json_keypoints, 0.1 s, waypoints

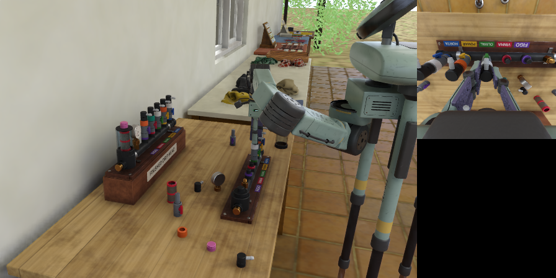R 523 -121 959, -1 0 -100, 15 99 0, 22. Base. Camera 559 1189 1459, 10 -93 -36, -99 -12 2
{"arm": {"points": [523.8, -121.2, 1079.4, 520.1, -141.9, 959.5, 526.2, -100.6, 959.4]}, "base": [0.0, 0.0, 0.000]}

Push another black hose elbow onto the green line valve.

{"arm": {"points": [524.0, -121.3, 1079.7, 519.5, -147.1, 959.8, 527.8, -95.8, 959.7]}, "base": [0.0, -0.4, 0.000]}
